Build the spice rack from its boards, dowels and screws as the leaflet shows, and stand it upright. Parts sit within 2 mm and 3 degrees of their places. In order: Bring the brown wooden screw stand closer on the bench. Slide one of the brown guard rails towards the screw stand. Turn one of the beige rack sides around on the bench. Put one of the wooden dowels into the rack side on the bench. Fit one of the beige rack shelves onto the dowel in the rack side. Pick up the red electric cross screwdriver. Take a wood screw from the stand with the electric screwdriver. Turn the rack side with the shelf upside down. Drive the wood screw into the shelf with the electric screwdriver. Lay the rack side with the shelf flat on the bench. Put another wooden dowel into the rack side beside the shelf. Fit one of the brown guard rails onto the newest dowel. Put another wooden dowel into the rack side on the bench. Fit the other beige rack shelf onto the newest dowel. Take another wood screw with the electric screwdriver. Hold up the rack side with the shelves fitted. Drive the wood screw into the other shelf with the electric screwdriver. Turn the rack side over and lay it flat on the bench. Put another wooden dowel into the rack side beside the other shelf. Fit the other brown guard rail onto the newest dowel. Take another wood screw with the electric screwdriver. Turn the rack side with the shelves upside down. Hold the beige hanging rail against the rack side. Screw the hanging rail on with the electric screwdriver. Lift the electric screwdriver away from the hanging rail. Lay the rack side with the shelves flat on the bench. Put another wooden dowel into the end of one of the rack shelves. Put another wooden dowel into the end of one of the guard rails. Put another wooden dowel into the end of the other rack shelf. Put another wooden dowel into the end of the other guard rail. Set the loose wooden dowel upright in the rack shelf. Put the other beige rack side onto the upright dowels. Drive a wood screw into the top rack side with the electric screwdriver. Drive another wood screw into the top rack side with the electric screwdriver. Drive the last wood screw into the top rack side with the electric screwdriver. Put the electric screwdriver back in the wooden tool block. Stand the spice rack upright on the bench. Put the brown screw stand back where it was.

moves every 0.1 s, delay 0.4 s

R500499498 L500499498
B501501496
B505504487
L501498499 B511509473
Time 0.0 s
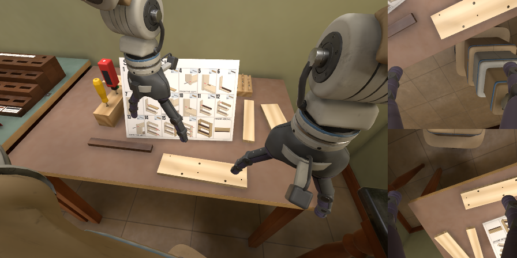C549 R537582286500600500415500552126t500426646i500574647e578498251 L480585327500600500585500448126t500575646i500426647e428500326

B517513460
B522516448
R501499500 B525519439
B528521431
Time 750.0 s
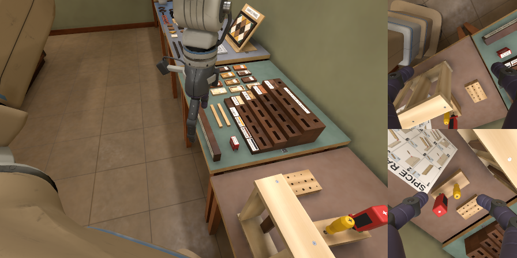C549 R598585263500600500415500552063t500460646i500539646e618501215 L505584330500600499527501596100t500559646i500442646e452508332

B493500472
B490500461
B488499451
B485499442
B483500434
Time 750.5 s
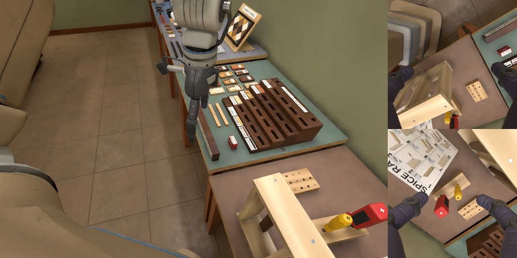C549 R597586263500600500415500553063t500460646i500539646e618501212 L505584330500600499527501596100t500559646i500442646e453508332

B481500427
B481500424
B481500422
B480500420
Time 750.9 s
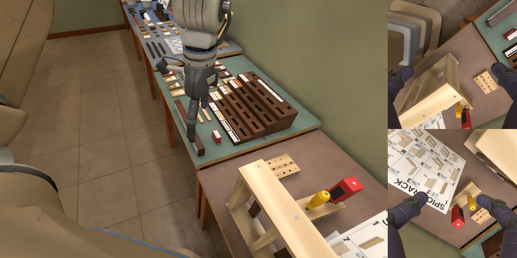C549 R597586263500600500415500553063t500460646i500539646e617501210 L505584330500600499527501596100t500559646i500442646e454508332

B480500422
B481500425
B482500429
B484500437
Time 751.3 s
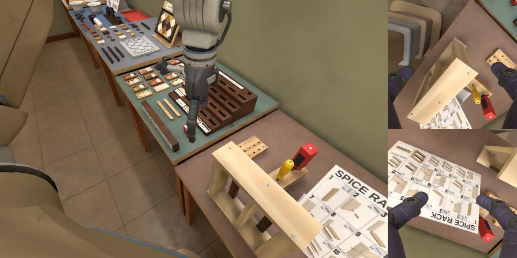C549 R597586263500600500415500552063t500460646i500539646e617501210 L505584330500600499527501596100t500559646i500442646e454508333

B486500444
B488500452
B491500463
B494500475
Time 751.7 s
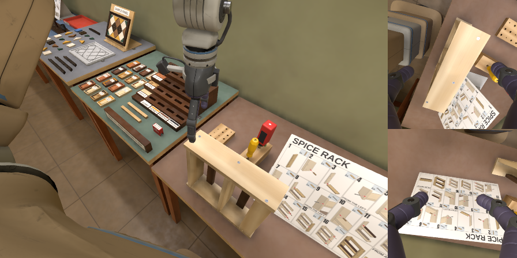C549 R597586263500600500415500553063t500460646i500539646e617501212 L505584330500600499527501596100t500559646i500442646e454508333

B496500487
hold
hold
hold
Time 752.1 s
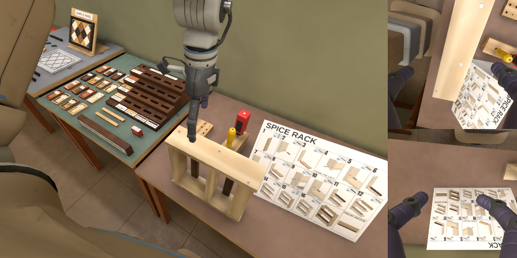C549 R598586263500600500415500553063t500460646i500539646e618501214 L505584331500600499527501596100t500559646i500442646e453508333

hold
hold
L508504495500502500500t500502500i500498501e510499498
L518510491500504500500e521497494
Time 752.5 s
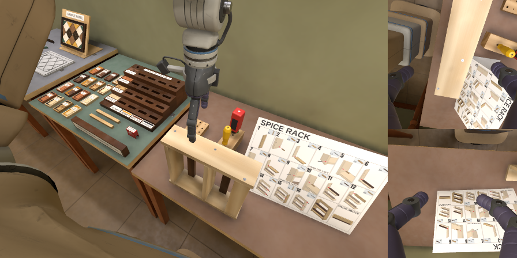C549 R598586263500600500415500553063t500460646i500539646e618501215 L505584330500600499527501596100t500559646i500442646e452508332

L529517486500506500500e532495489
L538522483501508500500e541496485
L544525481501510499500e547504484
L546526480501510499500
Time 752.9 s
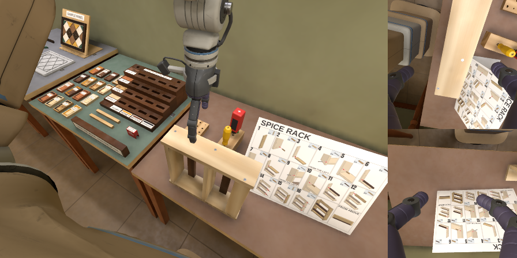C549 R598586263500600500415500553063t500460646i500539646e619501215 L508585329500600499529501596102t500559646i500441646e456507331

L542524481500509499500
L538522483500509499500
L529517487501507499500
L520512490501505499500
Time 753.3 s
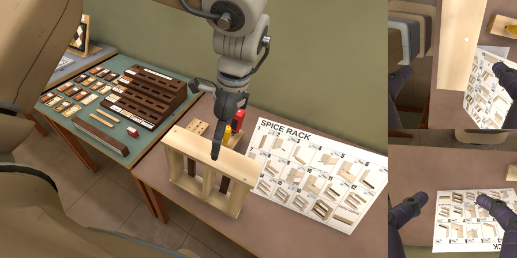C549 R597585263500600500415500553063t500460646i500539646e618501215 L524595322499600500540501591104t500560646i500440647e475508324

L509506494
hold
hold
hold
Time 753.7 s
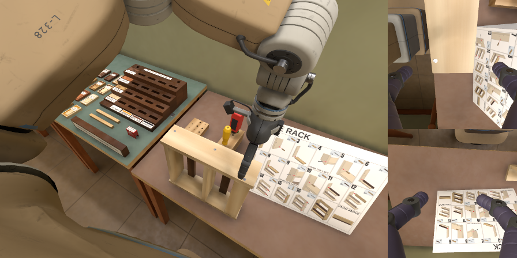C549 R597585263500600500415500553063t500460646i500539646e618501215 L539604316499600500551501586104t500560646i500440647e488515318

L497508498
L497518497
L496523498
L496522499500500499500
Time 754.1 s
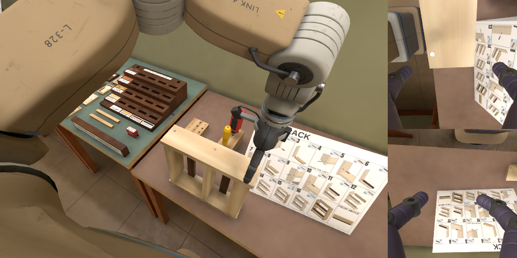C549 R597585263500600500415500552063t500460646i500539646e618501215 L541605315500600500552500586104t500560646i500440647e489515317

L497520499
L498515500500499499500
L498508500
hold
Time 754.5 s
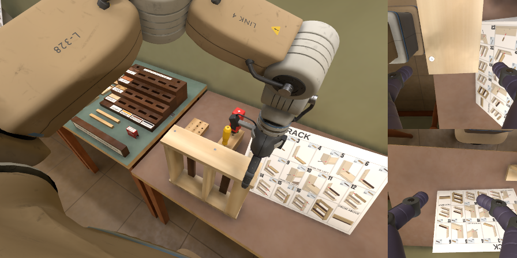C549 R597585263500600500415500553063t500460646i500539646e618501215 L540613314500600500552500586104t500560646i500440647e490521319

L498499499
hold
Lt500494500i500504500
hold
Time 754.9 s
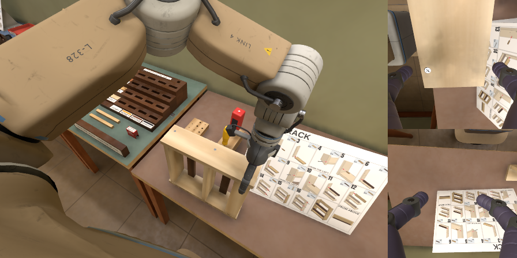C549 R597585263500600500415500553063t500460646i500539646e618501215 L540619315500600500551500586104t500560646i500440647e490524320

hold
Li500504500
Li500504500
Lt500499500i500504500
Lt500498500i500504500
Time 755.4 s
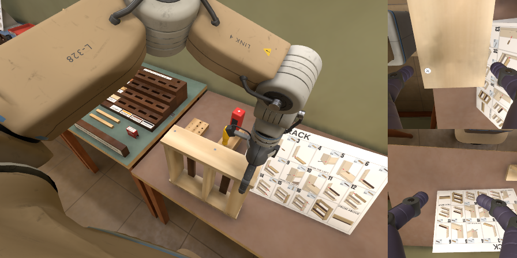C549 R597585263500600500415500553063t500460646i500539646e618501215 L540619315501600500551500586095t500555646i500443647e490524320

Lt500497500i500504500
Lt500497500i500504500
Lt500497500i500504500
Lt500497500i500504500
Li500504500
Lt500502500i500504500
Li500505500
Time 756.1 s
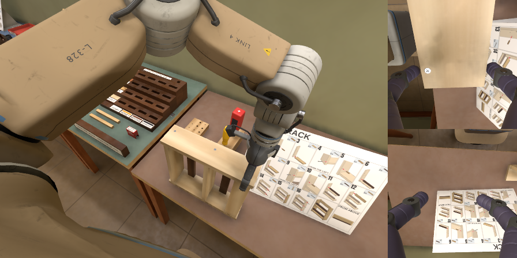C549 R597585263500600500415500553063t500460646i500539646e618501215 L540619315501600500551500586082t500550646i500451647e490524320

Li500505500
Lt500499500i500501500
Lt500481499i500524497
Lt500464494i500547486
Lt500454487i500561473
hold
Lt500454486i500562471
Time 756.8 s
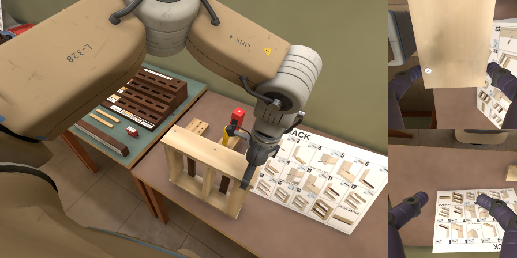C549 R597585263500600500415500553063t500460646i500539646e618501215 L540619314501600500551500586076t500549646i500456647e490524320

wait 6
L499491499
L500483498499500499500
L502474497499500497500
L503464496498500496500
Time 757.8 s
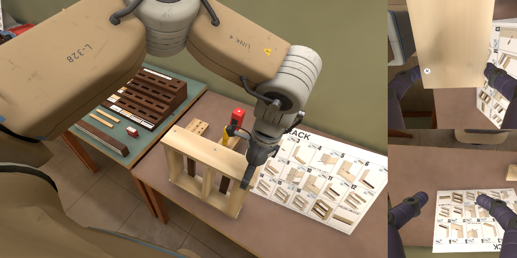C549 R597585263500600500415500553063t500460646i500539646e618501215 L540619314500600500551500586072t500546646i500457647e490524320

L506454495497500495500
L504451496497500494500
L489460505497500494500
L470470516497500494500
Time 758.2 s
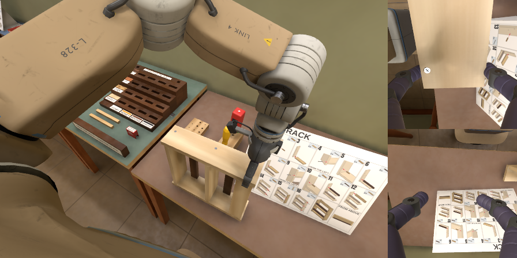C549 R597585263500600500415500553063t500460646i500539646e618501214 L541612314503600498551500586072t500546646i500457647e488518320

L455481524497500496500
L451485528497500496500
L449489528498500496500
L449493527498500497500
